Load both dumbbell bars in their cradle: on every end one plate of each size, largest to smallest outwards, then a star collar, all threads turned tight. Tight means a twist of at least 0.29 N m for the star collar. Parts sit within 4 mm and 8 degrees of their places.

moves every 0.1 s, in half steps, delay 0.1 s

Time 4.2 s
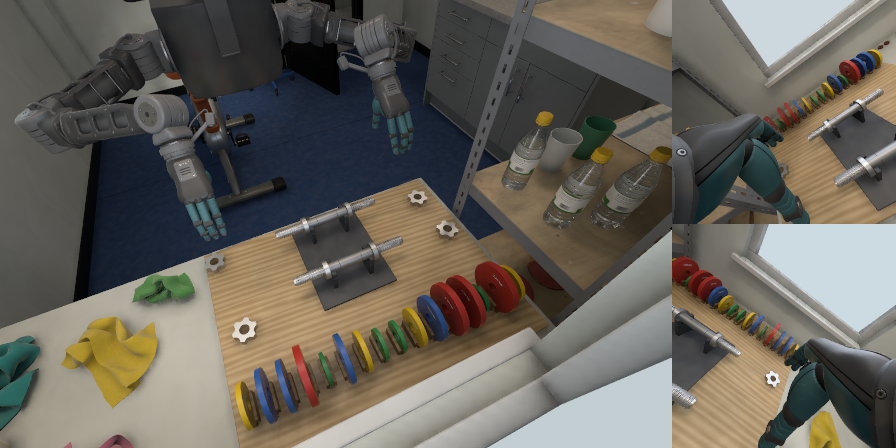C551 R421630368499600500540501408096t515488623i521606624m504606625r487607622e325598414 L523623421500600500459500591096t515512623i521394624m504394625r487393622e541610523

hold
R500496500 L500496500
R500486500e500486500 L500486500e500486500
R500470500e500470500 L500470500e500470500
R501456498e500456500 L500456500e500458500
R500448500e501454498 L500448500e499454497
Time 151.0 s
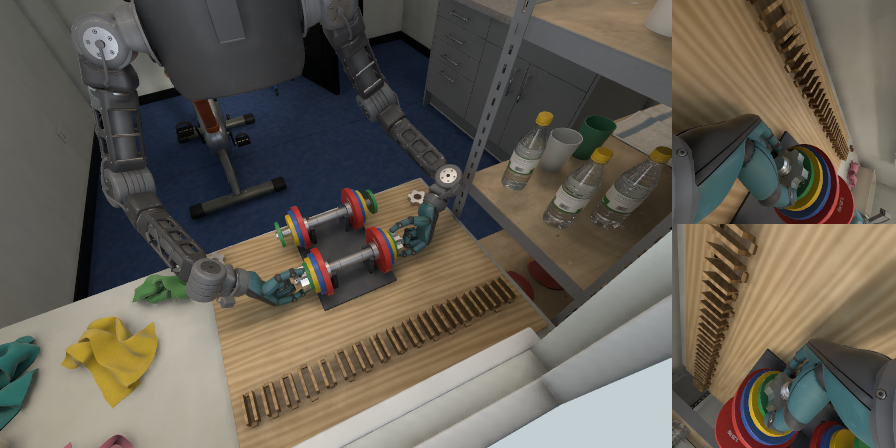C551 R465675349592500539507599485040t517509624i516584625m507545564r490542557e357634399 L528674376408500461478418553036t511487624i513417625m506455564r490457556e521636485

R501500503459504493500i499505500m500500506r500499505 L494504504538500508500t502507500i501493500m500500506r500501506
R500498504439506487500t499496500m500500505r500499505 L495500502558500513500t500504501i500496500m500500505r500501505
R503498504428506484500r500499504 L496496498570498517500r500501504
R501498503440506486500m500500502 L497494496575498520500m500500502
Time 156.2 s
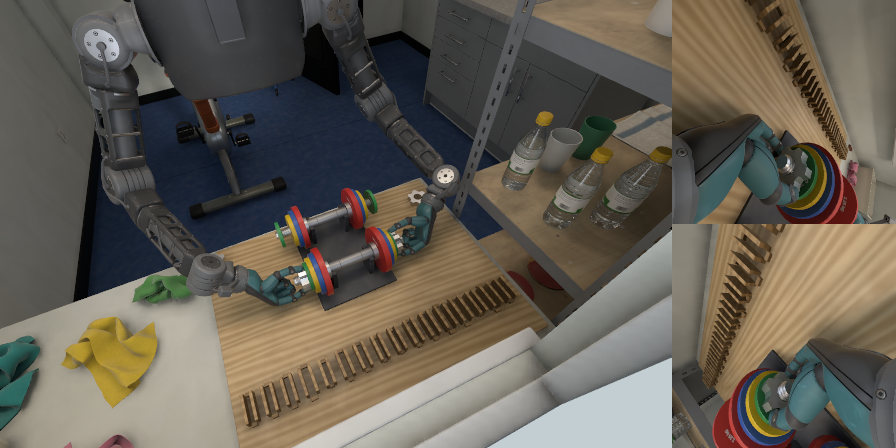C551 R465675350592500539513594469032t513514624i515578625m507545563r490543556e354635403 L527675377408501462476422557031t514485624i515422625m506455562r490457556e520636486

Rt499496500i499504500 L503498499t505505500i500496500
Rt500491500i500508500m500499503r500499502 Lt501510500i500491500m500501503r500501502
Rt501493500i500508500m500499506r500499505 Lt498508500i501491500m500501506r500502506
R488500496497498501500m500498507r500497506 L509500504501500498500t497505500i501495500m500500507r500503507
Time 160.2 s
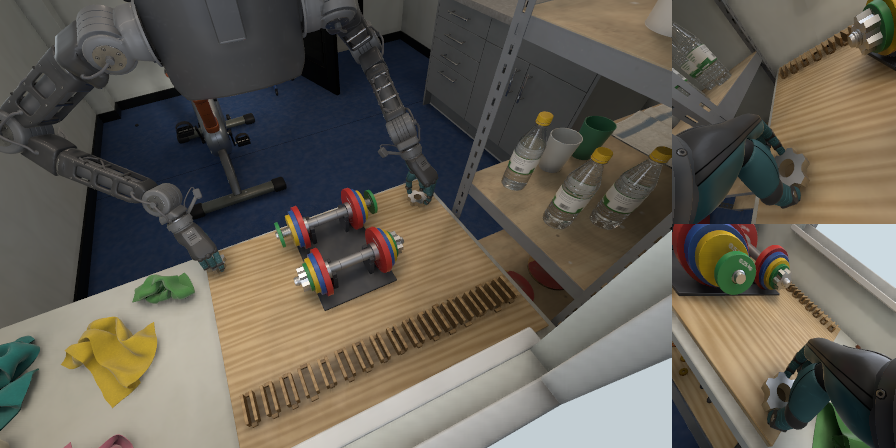C551 R399689376499600501569501428032t515514624i515578625m506544572r490541563e304599413 L552688429500600499432501573033t515486625i515422626m506456572r490459564e514611532

R501498498t501522496i501480496m500500497r500500497 L501498498t502478496i502521496m500500497r500500497
R501494498m500500497 L501494498m500500497
R503482499i502480496m500500497r500500497 L498482499m500500497r500500497
R504466500 L496466500m500500497r500499497e506484510
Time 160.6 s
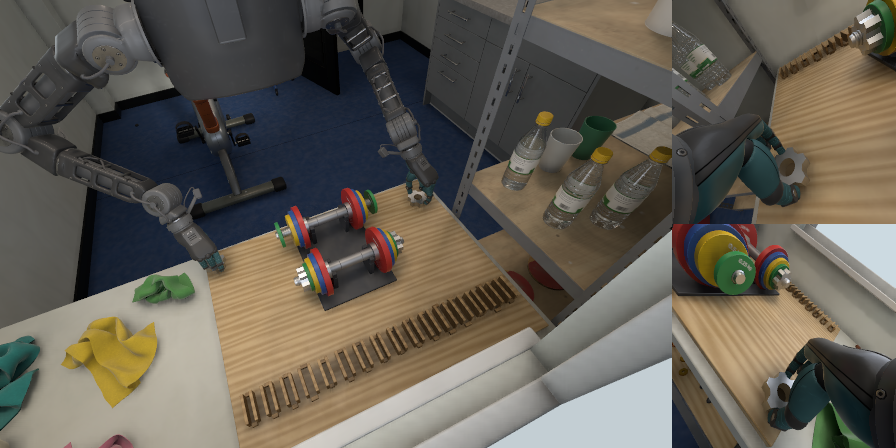C551 R399689376499600501569501428031t515514624i514578625m507544568r490541560e304598413 L552688429500600499432501573031t515485624i515422625m506456569r490459561e514611532

R513458502504502497500t501520497i502481497m500500497r500501497 L490456497501496507500t501480496i501520496m500500497e516482508
R523458503513508493500 L483458494504488522500t501480497m500500497r500499497e525488499
R533464501527520487500m500500497r500501498 L478466491509476540500t501481497i502519497m500500497e534500486
R536470500542530479500t501519497i502482497m500501498r500501499 L477472488512466557500i503518497r500499498e540510473
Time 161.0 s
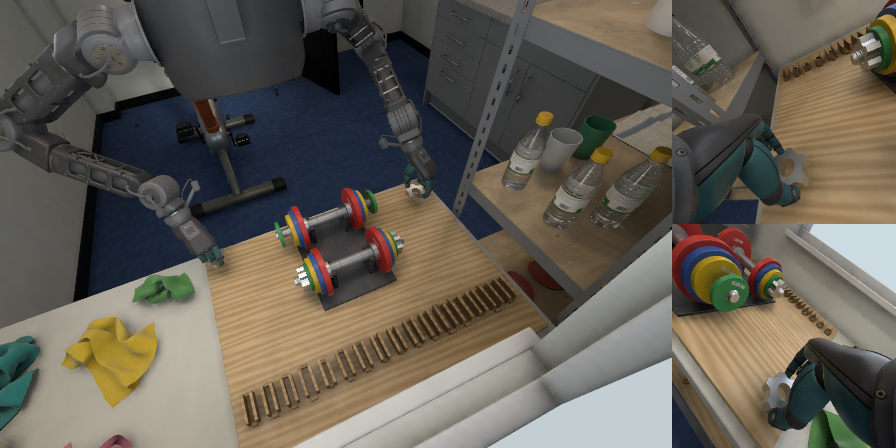C551 R402681377503600506566503425031t515515624i515578625m507544565r490542557e303596411 L549680429490600501428493569031t515485624i514422625m506456565r490458557e516608533

R537478498554538473500t501518497m500501498 L473480487513460567500t501482497m500499498e540520464
R537482498560542470500t501517497i502483497 L470486487515458572500t501483497i502517497
R538488501561544468500 L468492488516458575500
R540492504560544470500 L466498487516458575500
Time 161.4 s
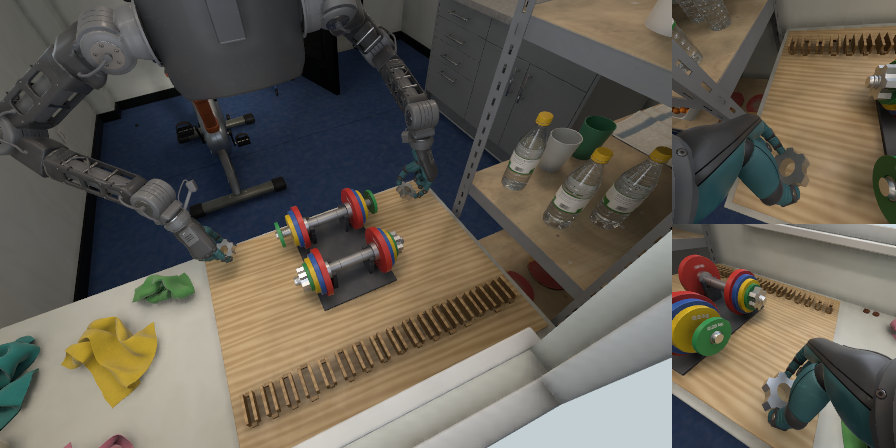C551 R411676378527588539546524415032t515515624i515578625m507545563r490543556e305597408 L542676427446584501425452545032t514485624i515422625m506455562r490457556e523612527

R540496504560544470500 L466502487514458574500i502518497
R542500505560544470500t502516498 L463504488514458574500t502482497i502519496
R539504506560544470500 L463506488514458574500i501520496
R542506510560544470500 L462508487515460572500
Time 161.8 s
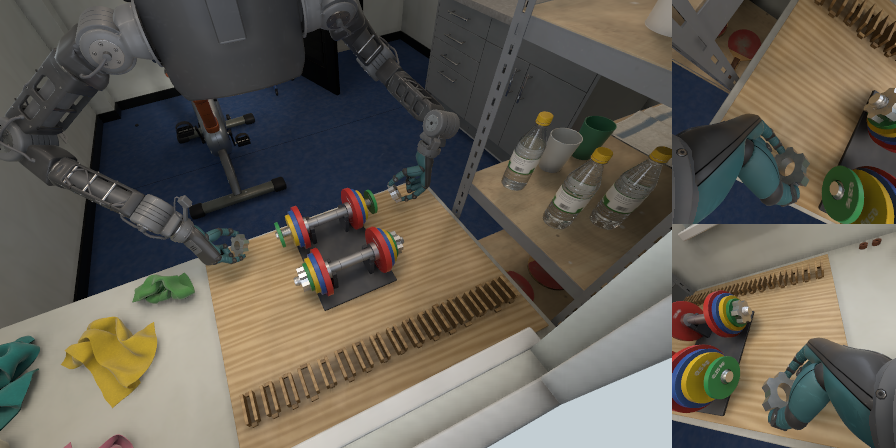C551 R420675380558558557528552419032t515515624i515578625m507545563r490543556e308602408 L533675424413547486451415519032t514485624i516421625m506455562r490457556e523619519

R541508512560544470500e519534516 L462508486515462568500t502481497
R543510513560544470500 L467508486513466563500
R538510513556542472500 L470506483509474545500
R536508513551536474500 L472502479505484525500t502482497i503519497
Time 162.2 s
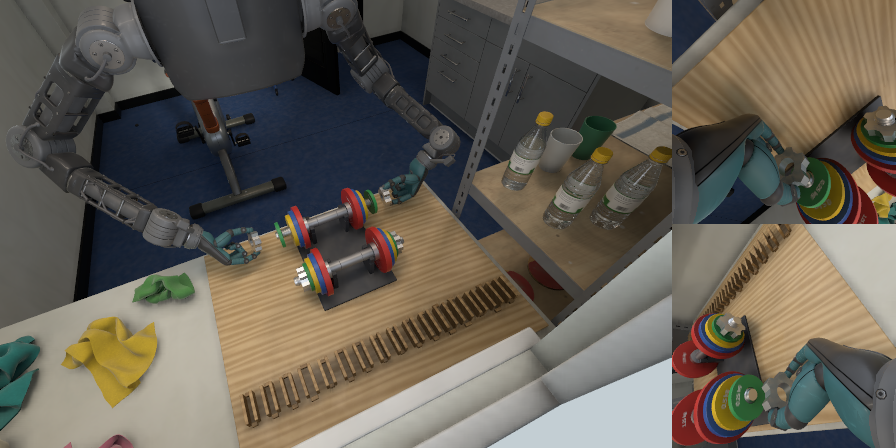C551 R430675381583519552519578440032t515515624i514578625m507545563r490543556e311609411 L525675420407506464492400503032t515485624i514421625m506455562r490457556e518626512

R535506511536526482500 L478500482
R538504508518514491500 L486500488501498503500t501483497
R533500505
R521500504
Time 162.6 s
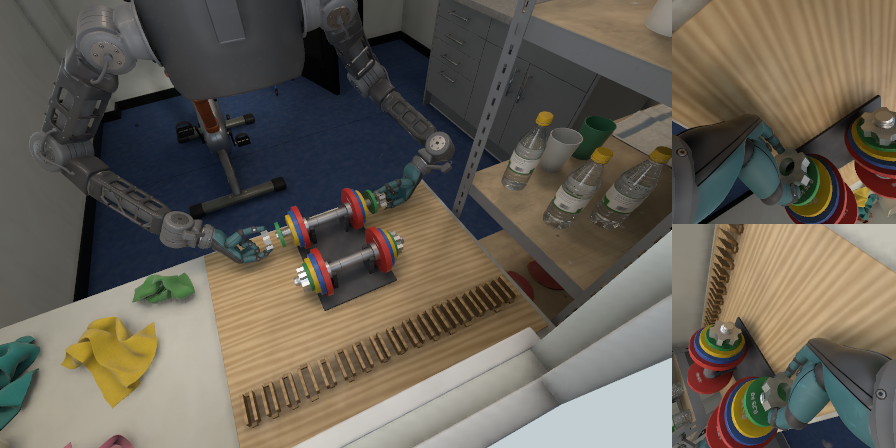C551 R437676383592500540520587455031t515515624i514579625m507545563r490543556e316616416 L521675417408500460499400501032t515485624i515421625m506455562r490457556e515629511

Rt501517497 Lt501482497i502520497
hold
R500500500
hold
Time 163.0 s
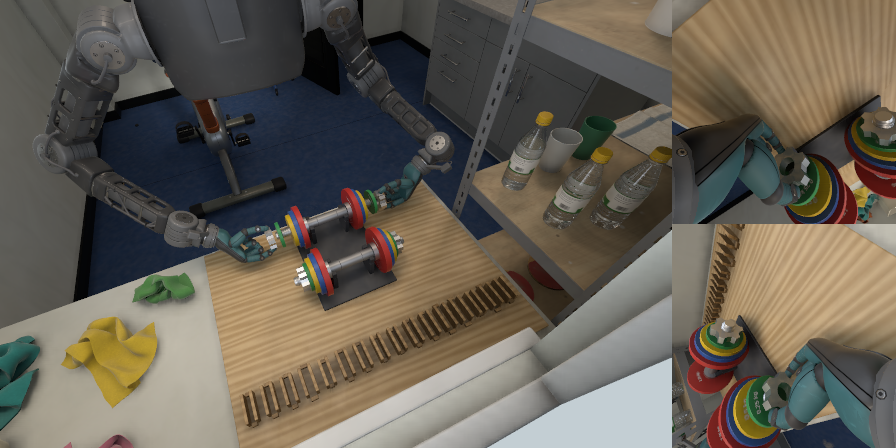C551 R439676384592500540519587455031t514516624i514579625m507545563r490543556e317618416 L522675417408500460499400501031t515484624i515421625m506455562r490457556e515629511

Ri503480497
hold
Rt502517498
R505496498t502518497i501479496 L494498499500502500500i502521496
R514492498501502498500 L485494499
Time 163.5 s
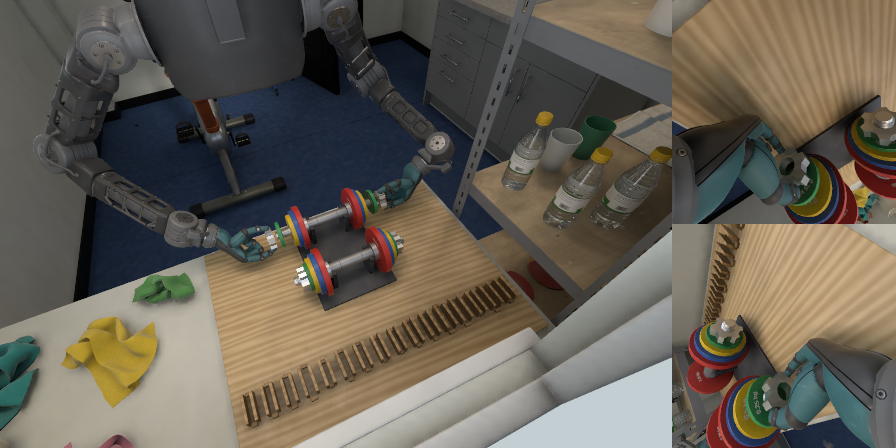C551 R439676384592500540519587455031t514516624i516579625m507545563r490543556e318618416 L522675417408500460499400501031t515484624i515421625m506455562r490457556e515629511

R523490503 L479494496500502500500
R526492506i503480497 L479496494
R521496506t503517497i503481497 L483498494
L491498496
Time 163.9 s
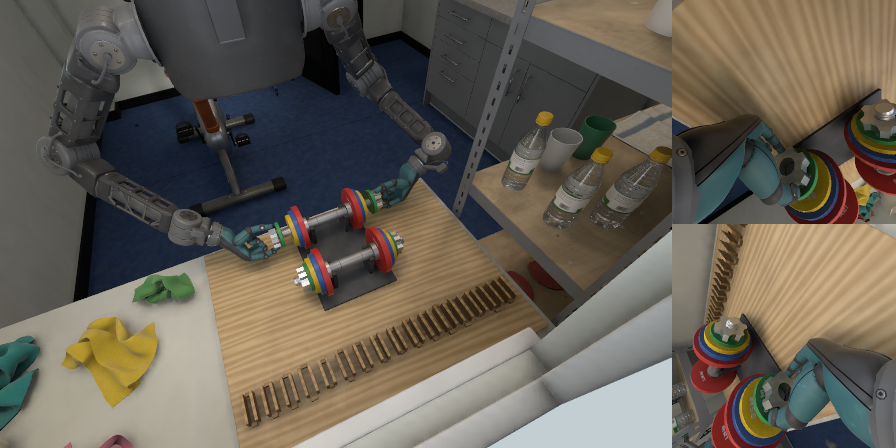C551 R442675384592499539520587455031t515515624i514579625m507545563r490543556e319619416 L518675416408501461499400501031t515484624i516421625m506455562r490457556e514629511

L495498497499502502500
hold
hold
R503498504t501510499i501490499 L496498498t500491499i500510499
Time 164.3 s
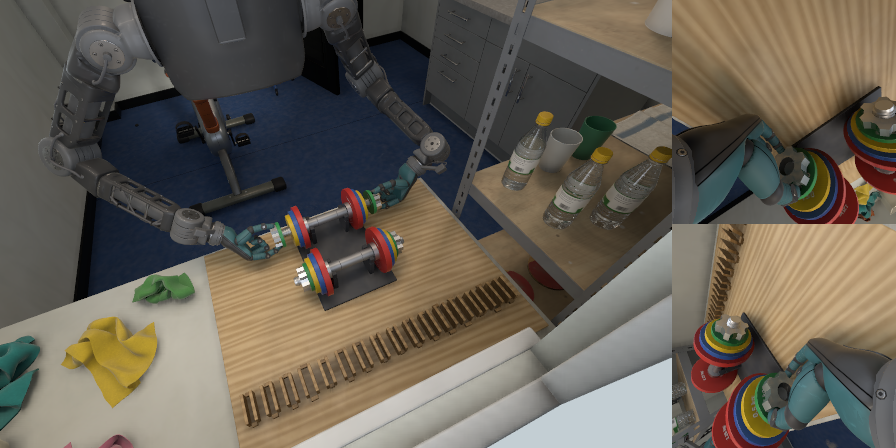C551 R443675384592500539519587455032t515515624i515578625m507545563r490543556e320620416 L517675416408500461499400501031t515484624i516421625m506455562r490457556e514629511

R501496503t500501500i500500501 L498496499500500500500t500501500i500501500
R499488506499502502500t500498500i500502500 L500490500501500498500t500502500i500498500
R496482513497502505500t500495500i500503500 L502482496501500494500t500505500i500497500
R491484527499504506500t500489500i500507499m500499503r500499502 L506476483502500492500t500511500i500492500m500501503r500501502
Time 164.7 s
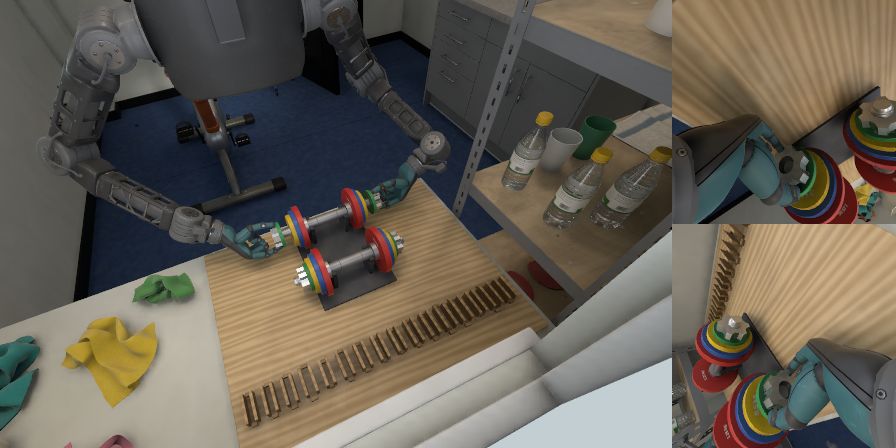C551 R443673385592501538518587454035t515514624i514585626m507545563r490543556e319619416 L517674416408502461498400500035t515486624i515416625m506455562r490457556e514629511

R487490540499504506500t500488500i500506500m500499507r500499505 L509472469502500492500t500512500i500492500m500501506r500501505
R485484548499502506500t500492500i500502500m500498507r500498506 L510462467501500494500i501495500r500501505
R485470544499502506500i500497501m500500506r500499506 L504452478501500494500m500500506r500501506
R491456531499504506500i501491502m500500505r500499505 L497446496504500493500i501504501m500500506r500501505
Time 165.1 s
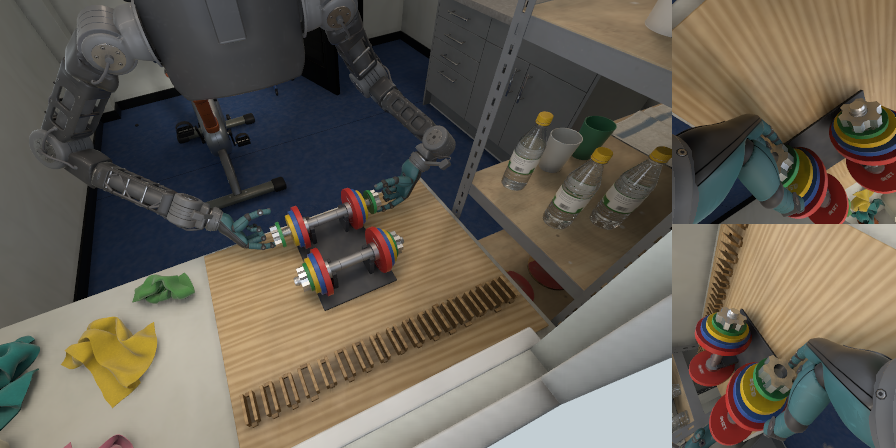C551 R441671391593505536514587453054t515503624i514601624m507543569r490541561e315616419 L519669411408506462493400499053t515497624i515402624m506456568r490458560e517629510

R498448513497504505500i503486503 L489448513504500493500i499510502r500501504
R507448490i504485503 L485460530i497514503
R513452473i505487502 L479478543i494514502m500500501
R524462456i505491502 L475500550i490512501
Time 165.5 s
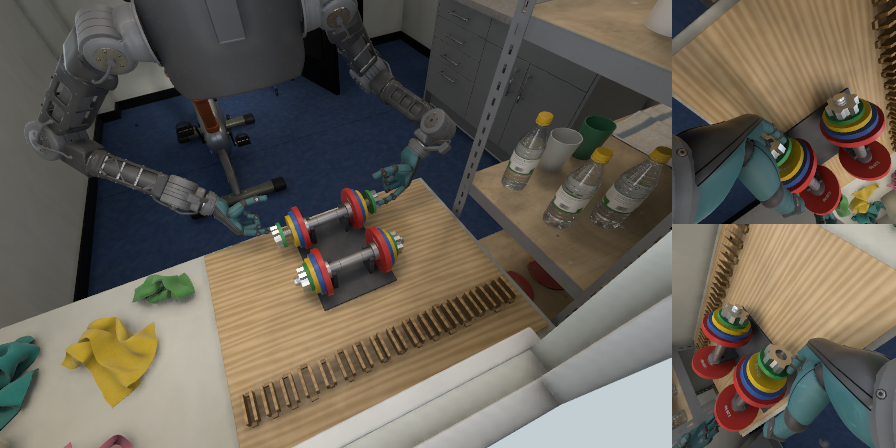C551 R439662396593509535508589454049t515502624i512588625m507543574r490540566e311613424 L518658412409512461487401500053t515498624i525405626m506456573r490460565e517626513

R523484453495500497500i505501501 L474518552i490502499
R520508456i503504500 L479534543i494494499
R517524462i501506500 L484546528i495489499
R511540474i499508499 L496552504i497488499
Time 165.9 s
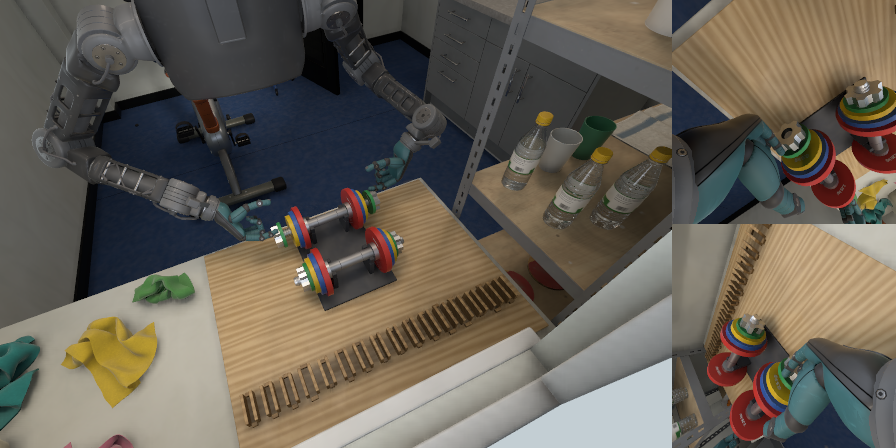C551 R444659386593509534510587452046t515502624i518583626m507543574r490540566e315616420 L513661421408511461489401498045t515498624i513420626m506456574r490460566e512623520

R504550491i499509499 L505550485i498486498
R496550513i499509499 L513538466i499489498
R487544530i498508499e496496509 L517522457i500493499
R483528543 L516502459i501498500
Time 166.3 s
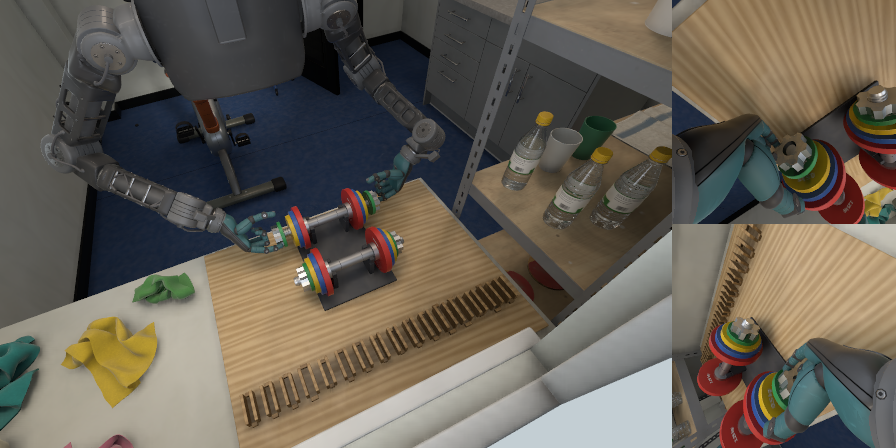C551 R445668385594508534510586451052t515502624i519595625m507543574r490540566e319620419 L515669417408511462489401498054t515499624i511403624m506456574r490460566e512625517

R479514547i496498500 L515488461i502502501
R479494546i496493501 L511472470i503505501
R482476540i496489501 L507460481i503508502
R489460526i497485502 L500452496i503513503
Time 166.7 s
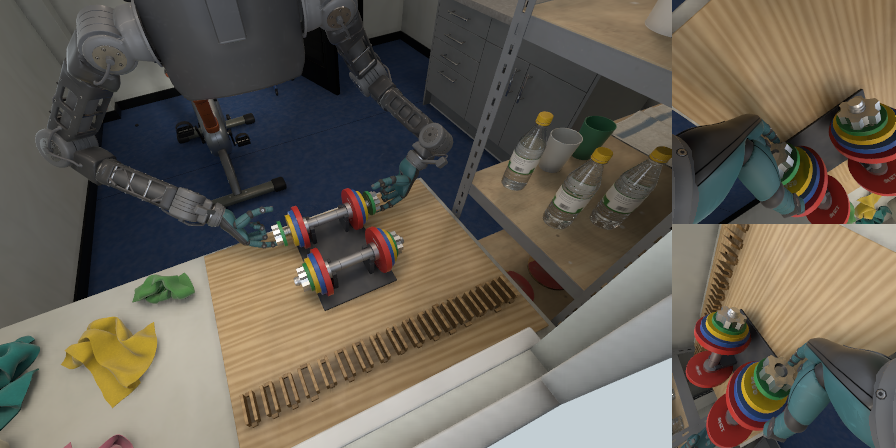C551 R442670393593509535510587452057t515502624i514604623m507543574r490540566e316617423 L517667410408511462489401497059t515498624i514394622m506456574r490460566e517628510

R497450510i501482503 L494454513i499519504
R507450490i503484503 L486464529i498521504
R513454473i503487502 L479480543i494518502
R521464457i503494501 L474500552i492510500
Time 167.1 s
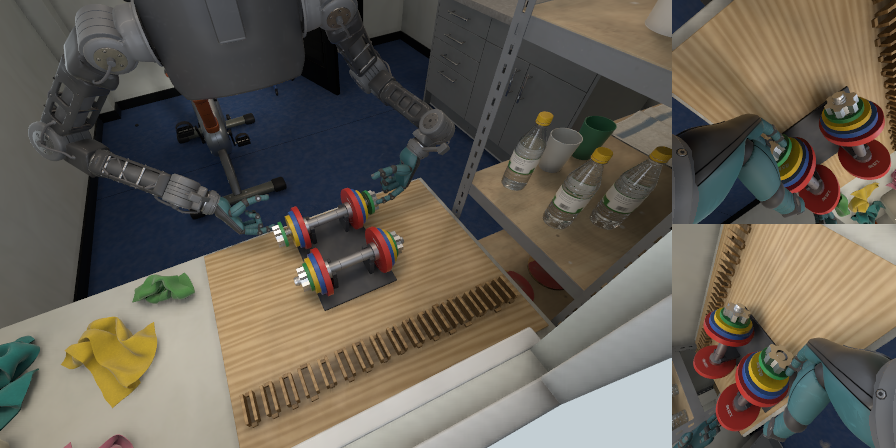C551 R441661395593509535509588453047t515502624i512584625m507543574r490540566e312614425 L517658412409512461488401500048t515498624i522414627m506456574r490460566e517626512

R521484457i502502500 L478514549504500502500i495499499
R521506457i502506500 L482532540i496494499
R517522462i501508500 L487544527i497490499
R511540474i500510500 L496552504i498487500
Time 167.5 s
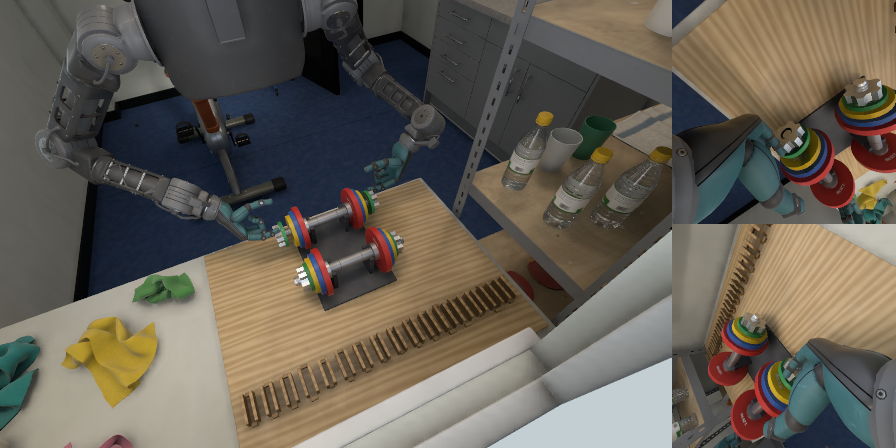C551 R445659387593509534510587452046t515502624i516582626m507543574r490540566e316617421 L513661421408511461488401498045t515499624i514422625m506456574r490460566e511623520

R504550493i499510499 L504550484i499485499
R496554513i498511498 L513538466i500487499
R487544530i497508498 L516520459i502492499
R482528540i497505499 L517502457i503496500
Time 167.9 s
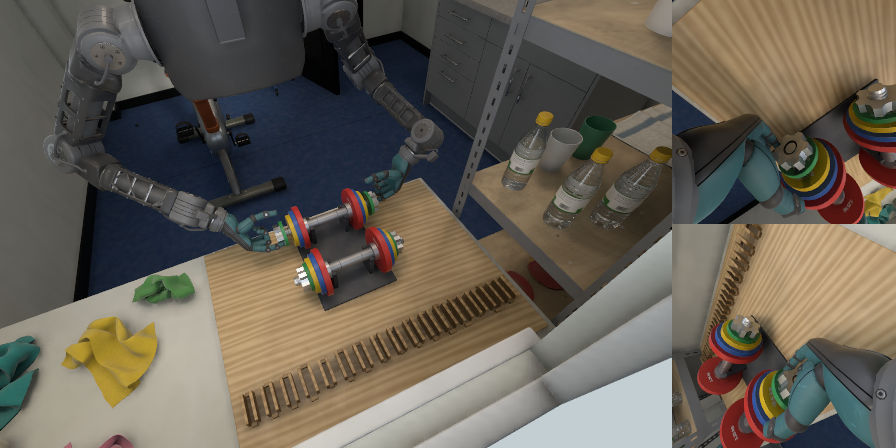C551 R446667385594508534510587451050t515502624i517591626m507543574r490540566e320621420 L513669418408511462489401498053t515499624i512406625m506456574r490460566e512625517

R481512547 L515488461i503501501e515516465
R482494545i497494501 L511472470i503504501
R485476539i498490502 L506460479i502508502
R489460526i500487502 L500454496i501512502
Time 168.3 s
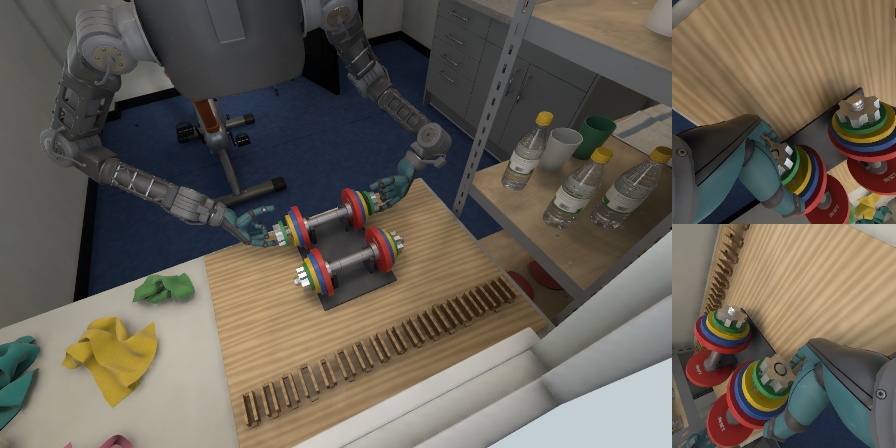C551 R442670394593509534510587452056t515502624i512603623m507543574r490540566e317618424 L516667410408511461489401498058t515499624i516394623m506456574r490460566e515629510

R497452510i503485503 L496454513i499517503
R507452490i504485503 L487466531i498518503
R514454471i504488502 L479480543i495516502
R522462455i504493501 L475500550i493510501
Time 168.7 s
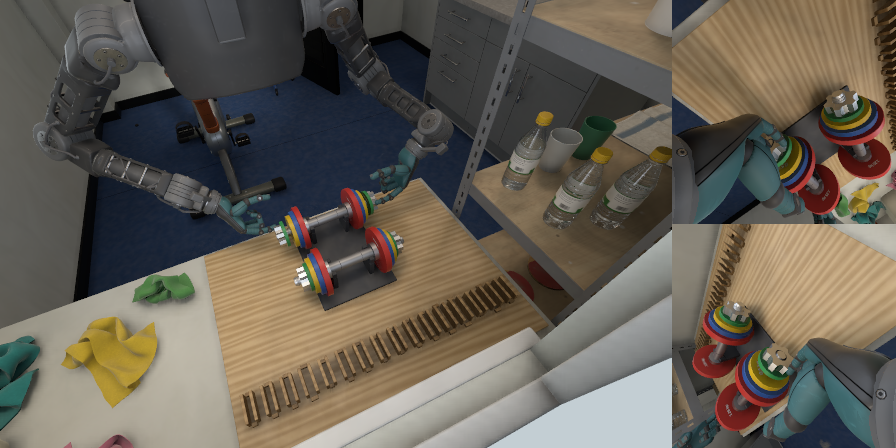C551 R442662396593509535508588454048t515502624i512586625m507543574r490540566e313615427 L516658412409512461487401500049t515498624i523413626m506456574r490460566e516627512

R523482453i504502501 L476516548i494498500
R521506457i503505500 L480532539i495493499
R517522462i501507500 L486544529i495488499
R511540474i499508499 L495552506i496485499
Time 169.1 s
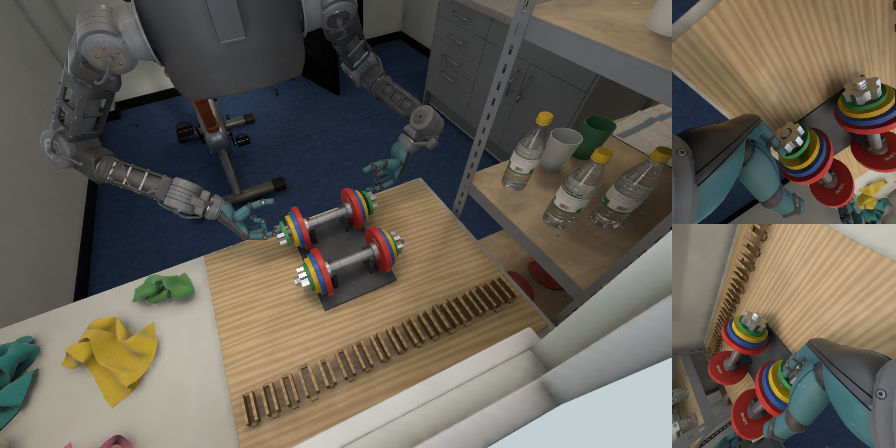C551 R446659387593509534510587452046t515502624i518583626m507543574r490540566e317619422 L512661420408512461488401498044t515499624i514423626m506456574r490460566e510624519

R503550490i498510499e513512491 L503552486i498483498
R496550513i498509499 L513538466i499486498
R488544528i498509499 L515522461i501492498
R489528526i497504499 L510510476i502497500
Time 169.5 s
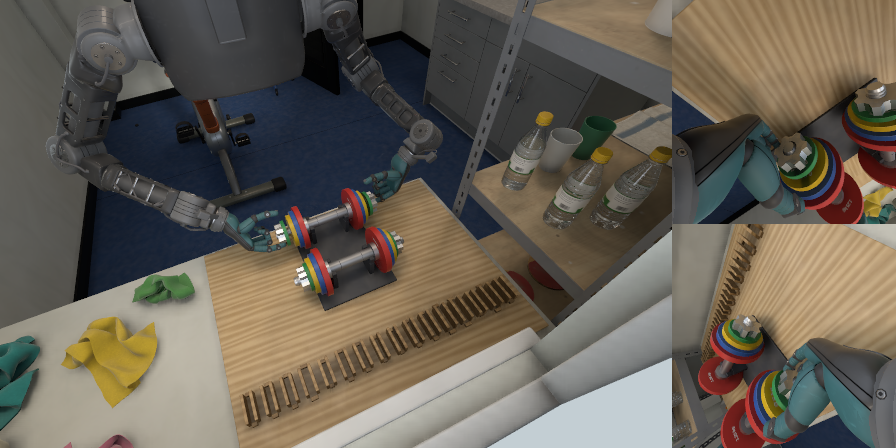C551 R447668385594508534510586451052t515502624i518594625m507543574r490540566e320622420 L513670416408511462489401498054t515499624i511403624m506456574r490460566e510626517

Ri497499500 Li503501501
R496502507i496496500 L500502500i502503501
Ri497494500 L500500500i502505501
R497500505i497492501 L501498498i501506501
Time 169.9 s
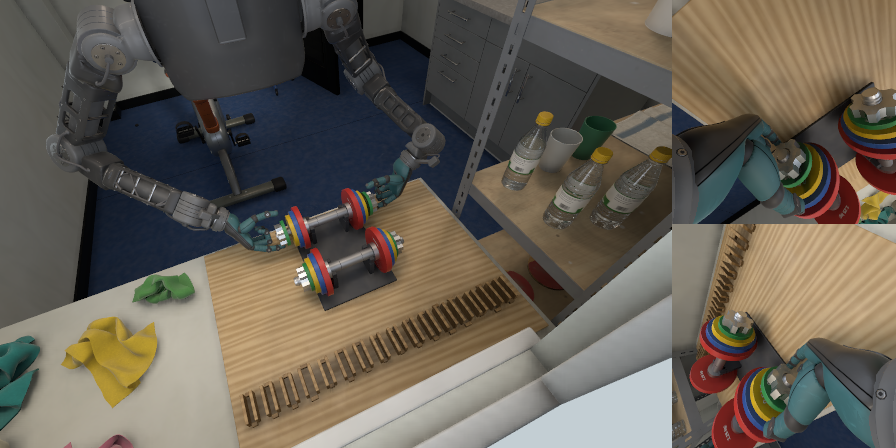C551 R446670388594509534510587451054t515502624i515599624m507543574r490540566e320621422 L514670414408511462489401498054t515499624i514402624m506456574r490460566e512628513

R491504522i498491501 L505490485i501506501
R483504543i499490501 L511478470i501507501
R482490549i499488502 L510462467i501509502
R487470540i501487502 L506452479i501514502
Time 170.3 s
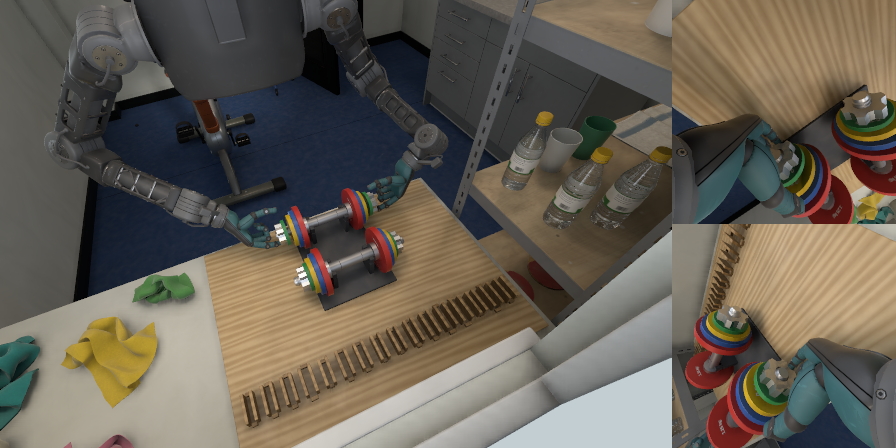C551 R444671393593509535510587452054t515502624i512598624m507543574r490540566e318620424 L515668411408511461489401497057t515499624i515397623m506456574r490460566e514629511

R495454520i503486502 L499448502i499519503
R501448503i503486502 L491454522i498521503
R511450483i503491501 L479472541i495516501
R520458465i503496501 L475490550
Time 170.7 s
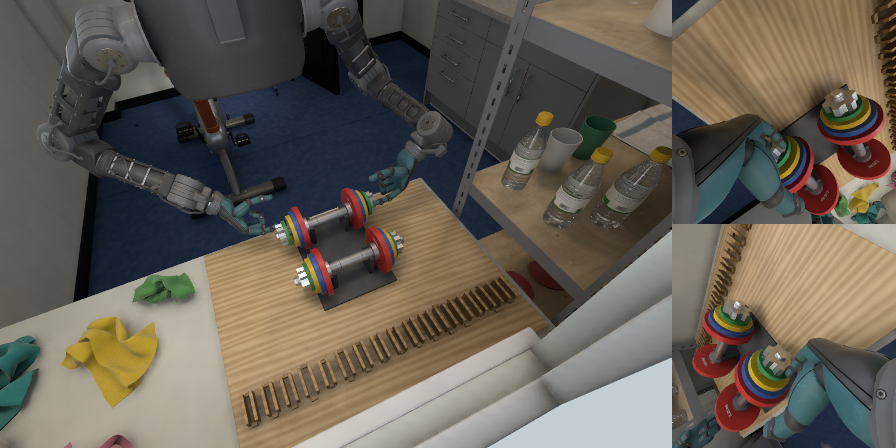C551 R442663397593509534509588452047t515502624i513584626m507543574r490540566e314616428 L515658411409512461487401499048t515499624i520415626m506456574r490460566e516628511

R522480455i503502500 L478510549i497499500
R522498451i503506500 L480526544i498494500
R519522458i502509500 L487542527i498492500
R513542469i500511500 L494554508i499489499
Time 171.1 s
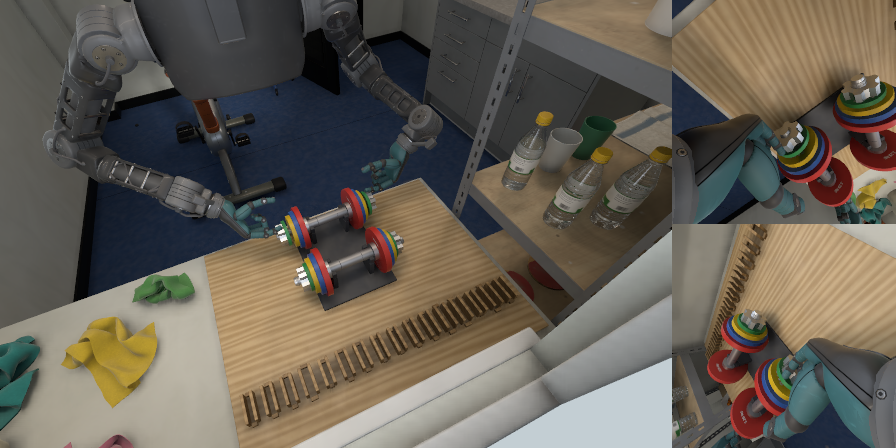C551 R447659388594509534510587451045t515502624i517581626m507543574r490540566e318620424 L510660420408511461488401498045t515499624i514420626m506456574r490460566e510624519

R504556493i499512499 L504552482i500485499
R493558514i497514499 L514538462i501486499
R486546538i497511498 L519518453i502490499
R481530547i496504499 L520498452i504497500
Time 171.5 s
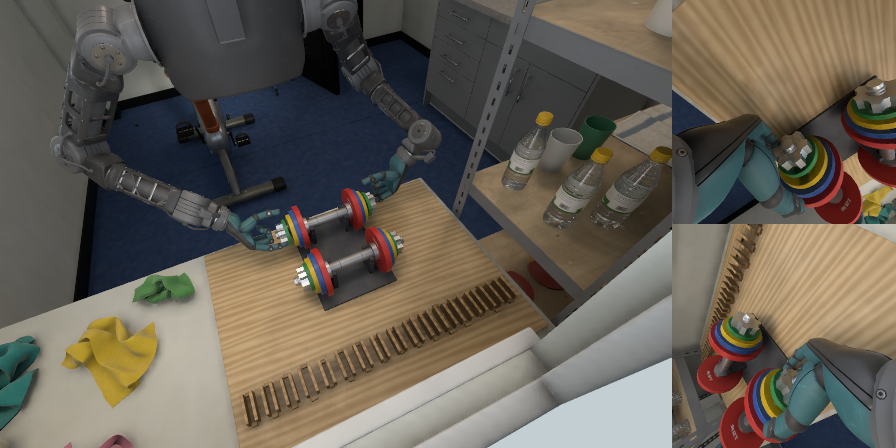C551 R448668387594508534510586451053t515502624i518596625m507543574r490540566e321623422 L512669416408511462489401497054t515499624i511403624m506456574r490460566e510626516

R480506548i497498500 L516478459i504502501
R481486547i497493501 L512462468i504507502
R487466534i498490502 L504454488i502511503e504502493
R494454517i500486502 L497450505i499517503
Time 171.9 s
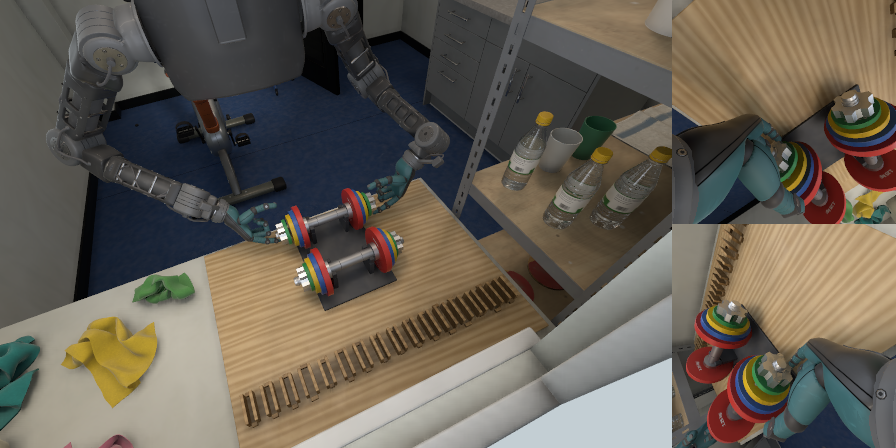C551 R444669396593509535510587452057t515502624i513604623m507543574r490540566e318620427 L515665408408511461488401498059t515499624i519393622m506456574r490460566e515629510

R504450496i503485503e492490494 L487460527i496519503
R513452478i504487502 L479474543i494518502
R521460457i504491502 L473496554i492511501
R525478445 L477514551i494500500
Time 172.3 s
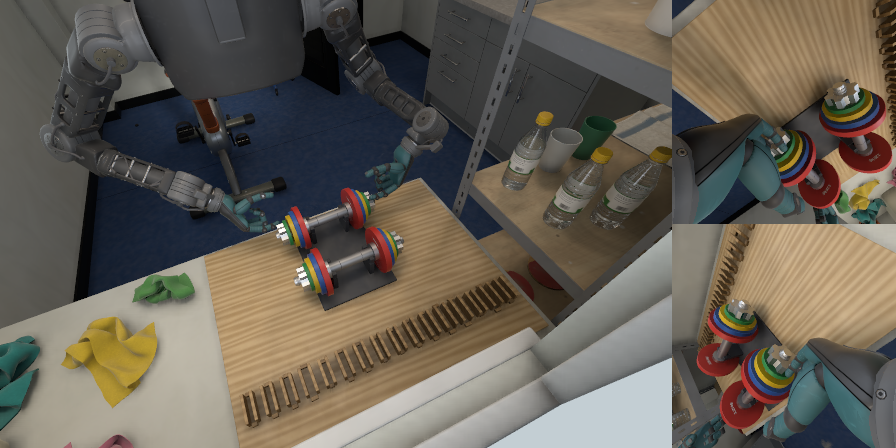C551 R444660396593509534509588453047t515502624i513584625m507543574r490540566e315617428 L512657413409512461488401499047t515499624i519417626m506456574r490460566e513627513

R525506450i503505500 L483534538i496495500
R521528457i502508500 L487548525i497492499
R512548477i501512499 L497554501i499489499
R501558498i499514499 L506550479i500486499
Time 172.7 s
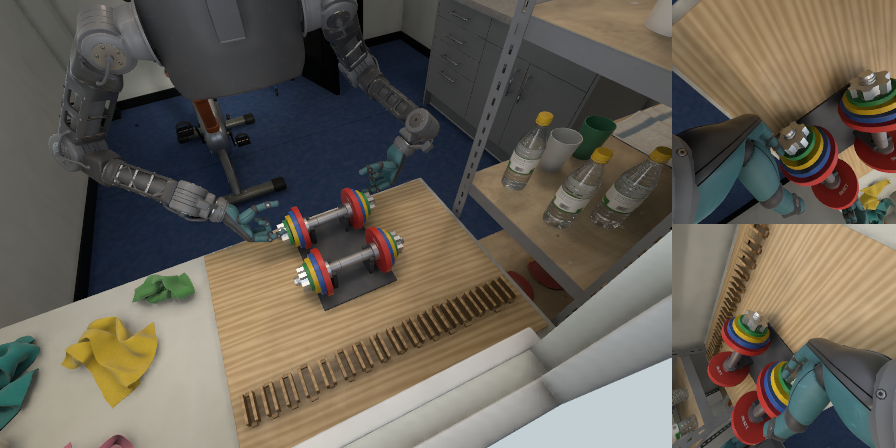C551 R449661386594508534510587451045t515502624i518581626m507543574r490540566e320622422 L509664420408511462489401498046t515499624i513418626m506456574r490460566e508624520

R489556521i498514498 L516534459i501488499
R484544537i496510498 L520516452i502493499
R480522548 L519492453i503498500
R480510548i496497501 L519482458i504503501
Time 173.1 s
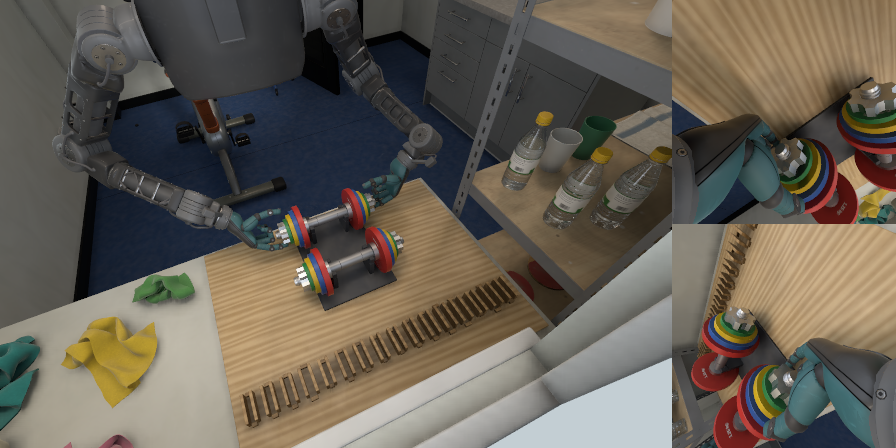C551 R448670389594508534510586451054t515502624i519599624m507543574r490540566e321623424 L511670414408511462489401497055t515499624i511401624m506456574r490460566e511628513

R489526530i497493502 L516504463i504508502
R502540501i498489502 L509532482i503512503
R525498441i500493501 L479530552i501509502
R540438402 L452502614i499504500
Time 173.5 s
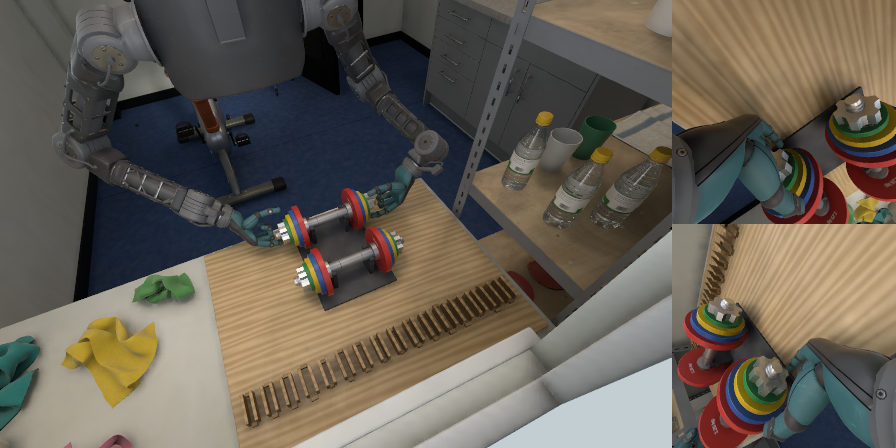C551 R446675394594509534510587452052t515502624i514594625m507543574r490540566e320622427 L514672407408511462489401498052t515499624i516406625m506456574r490460566e514631507

R524418438 L459466596i499501500
R497442505 L491446527
R486490533 L511472474
R489530526e490492511 L516510459
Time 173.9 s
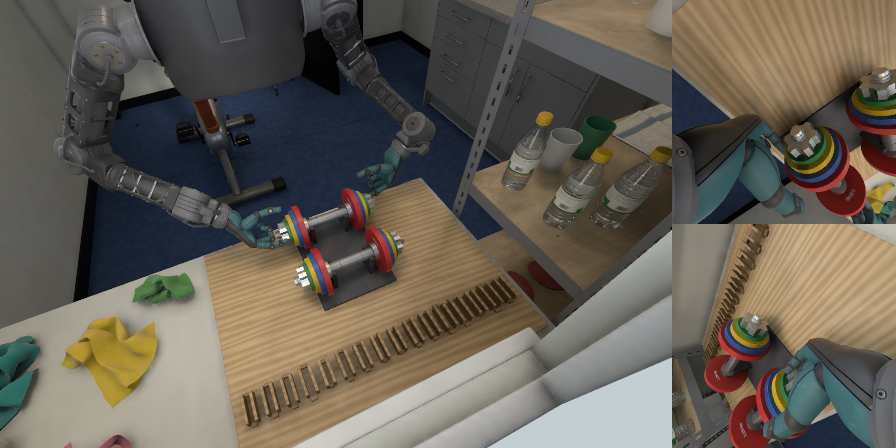C551 R450662385593509534510587451051t515502624i515592625m507543574r490540566e323624421 L508665421409512461488401498051t515499624i515408625m506456574r490460566e507623521

R489548530i499500500 L516524454
R485544544i498500500 L520512447
R479524555i495494500 L521488448
R477510555i494489501 L519474453i505511502
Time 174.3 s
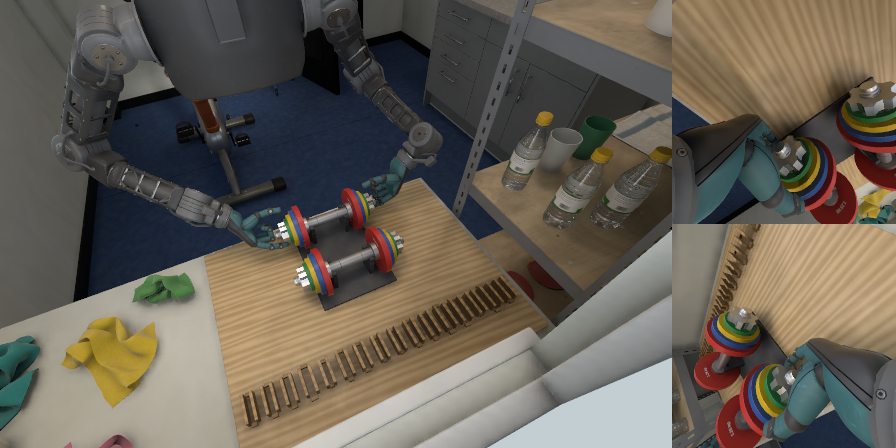C551 R448669390594509534510586450056t515502624i519603624m507543574r490540566e321623424 L512669413408511462489401496056t515499624i511398623m506456574r490460566e512627514

R487526534i494483502 L514502462i505517503
R506542496i499481503 L506540483i503523504
R529504434 L475538550i501520503e460490540
R540442397i501501500 L450506614i499503501
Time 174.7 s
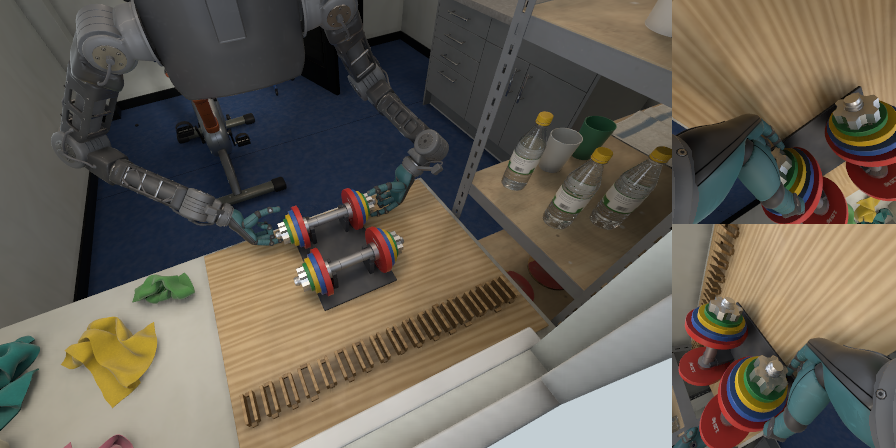C551 R447675394594509534510587451048t515502624i513587625m507543574r490540566e320622427 L514672407408511462489401498049t515498624i517413625m506456574r490460566e515630507

R524418438i501505500 L459466596i498497500
R499440506i502504500 L491446527i498496499
R486492533 L512470472
R487530527 L516508459
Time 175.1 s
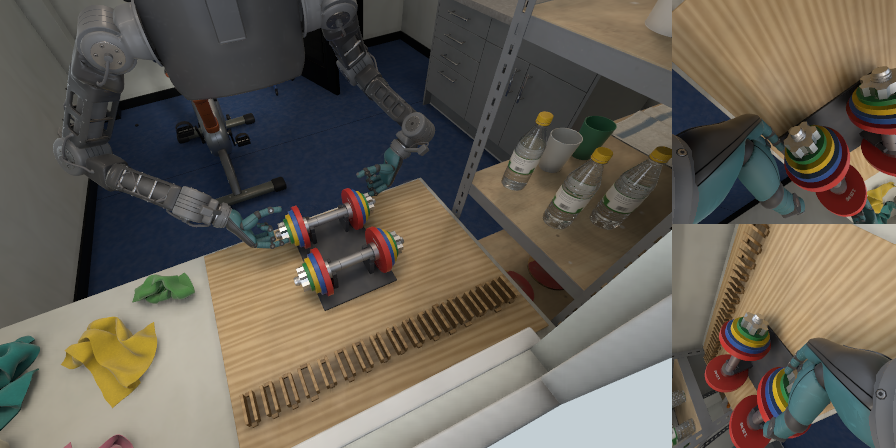C551 R450662385593509534510587451051t515502624i515591626m507543574r490540566e323624421 L508665421409512461488401498051t515499624i515410625m506456574r490460566e506624521

R487548530 L518524455
R483546543i498503499 L523514449i503499501
R478532558i494505499 L526488448i504503501
R476522566i490500499e476480521 L520474456i505510503
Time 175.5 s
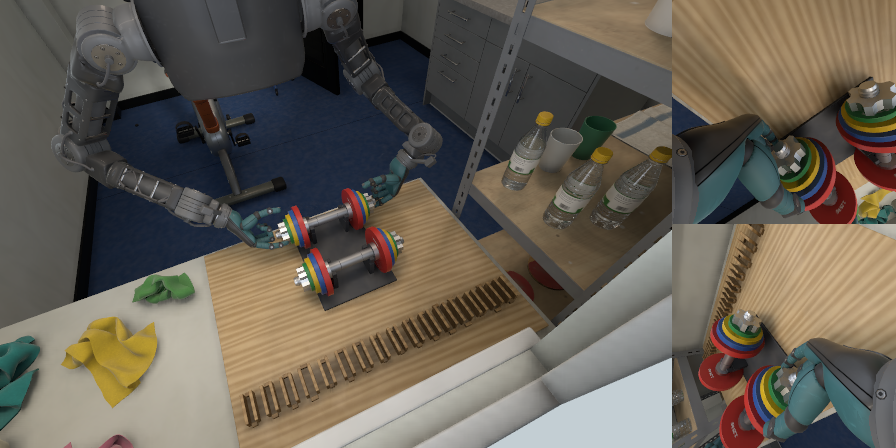C551 R448668389594509534510585449054t515502624i524599625m507543574r490540566e321623424 L512669412408511462489401496057t515499624i511397623m506456574r490460566e511628514

R486532542i490488501 L512504468i504517504
R500550509i494482503 L504544479i503521504
R504546488i498490501 L483552521i502519503
Ri501498501 L470536564i500504500
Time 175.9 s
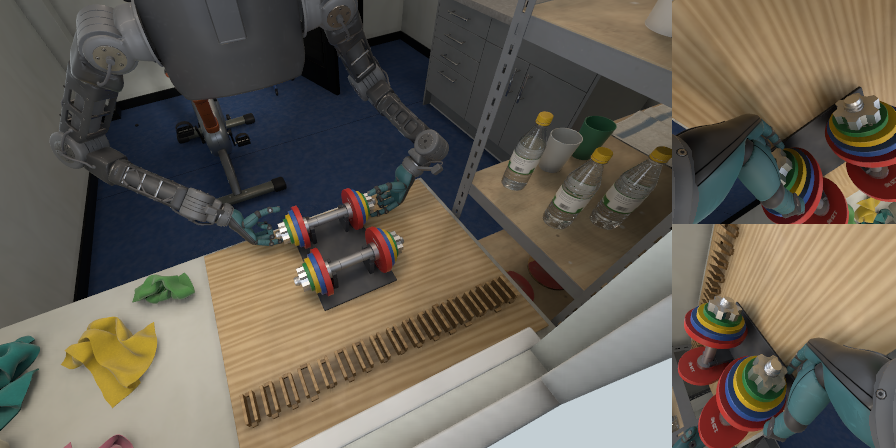C551 R446675396594509534510587451051t515502624i513592625m507543574r490540566e319621426 L514670407408512462488401497051t515499624i516409626m506456574r490460566e515630507

Ri503502500 L474518565i498496499
Li498493499
hold
L502498496
